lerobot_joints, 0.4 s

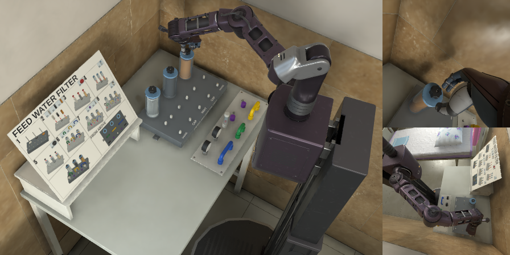R joints 90 51 -124 61 73 -80 128, 495 -497 195, 1 -2 -100, -35 -94 2, 32, tips 12 17 104, 20 62 105, 5 62 105, -9 34 55, -19 34 49. Torso joints 783. Base. Camera 128 798 1475, 14 -58 -80, -94 -32 7
{"j1.pos": 89.9, "j2.pos": 51.4, "j3.pos": -124.1, "j4.pos": 61.1, "j5.pos": 73.4, "j6.pos": -80.3, "j7.pos": 128.1, "grip.pos": 39, "thumb_x.pos": 12.2, "thumb_y.pos": 17.1, "thumb_z.pos": 104.3, "index_x.pos": 20.1, "index_y.pos": 61.5, "index_z.pos": 105.2, "middle_x.pos": 5.5, "middle_y.pos": 61.6, "middle_z.pos": 105.1, "ring_x.pos": -8.6, "ring_y.pos": 34.4, "ring_z.pos": 54.8, "little_x.pos": -18.6, "little_y.pos": 33.7, "little_z.pos": 49.1, "t1.pos": 783.3, "forward.pos": 0.0, "left.pos": 0.0, "turn_left.pos": 0.0}

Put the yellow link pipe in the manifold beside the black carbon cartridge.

{"j1.pos": 95.4, "j2.pos": 61.1, "j3.pos": -127.1, "j4.pos": 86.4, "j5.pos": 58.6, "j6.pos": -77.9, "j7.pos": 131.4, "grip.pos": 40, "thumb_x.pos": 12.1, "thumb_y.pos": 17.0, "thumb_z.pos": 104.3, "index_x.pos": 20.0, "index_y.pos": 61.8, "index_z.pos": 105.3, "middle_x.pos": 5.5, "middle_y.pos": 61.4, "middle_z.pos": 105.0, "ring_x.pos": -8.6, "ring_y.pos": 33.3, "ring_z.pos": 55.7, "little_x.pos": -18.4, "little_y.pos": 33.7, "little_z.pos": 48.9, "t1.pos": 783.2, "forward.pos": 0.0, "left.pos": 0.0, "turn_left.pos": 0.0}
